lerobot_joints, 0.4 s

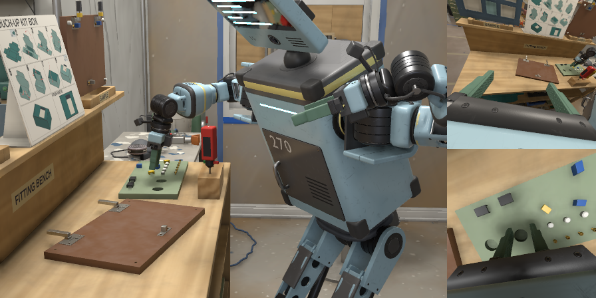R joints 124 116 -109 126 72 -77 51, 278 -557 72, 15 -11 -98, -62 -79 -1, 35. L joints 113 117 -58 135 145 -50 -33, 330 332 397, 61 -69 -39, -75 -66 -1, 110. Torso joints 428. Base. Camera 1011 1200 600, -48 -84 -24, -87 50 0
{"right_j1.pos": 123.8, "right_j2.pos": 115.8, "right_j3.pos": -108.9, "right_j4.pos": 125.9, "right_j5.pos": 72.4, "right_j6.pos": -76.8, "right_j7.pos": 50.9, "right_grip.pos": 32, "left_j1.pos": 112.7, "left_j2.pos": 116.6, "left_j3.pos": -58.2, "left_j4.pos": 135.2, "left_j5.pos": 144.6, "left_j6.pos": -50.2, "left_j7.pos": -32.6, "left_grip.pos": 100, "t1.pos": 427.9, "forward.pos": 0.0, "left.pos": 0.0, "turn_left.pos": 0.0}

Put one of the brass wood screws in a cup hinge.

{"right_j1.pos": 121.7, "right_j2.pos": 130.5, "right_j3.pos": -106.1, "right_j4.pos": 120.5, "right_j5.pos": 74.4, "right_j6.pos": -71.9, "right_j7.pos": 28.3, "right_grip.pos": 32, "left_j1.pos": 112.6, "left_j2.pos": 116.6, "left_j3.pos": -58.4, "left_j4.pos": 135.3, "left_j5.pos": 144.5, "left_j6.pos": -50.1, "left_j7.pos": -32.7, "left_grip.pos": 100, "t1.pos": 428.7, "forward.pos": -0.2, "left.pos": 0.0, "turn_left.pos": 0.0}
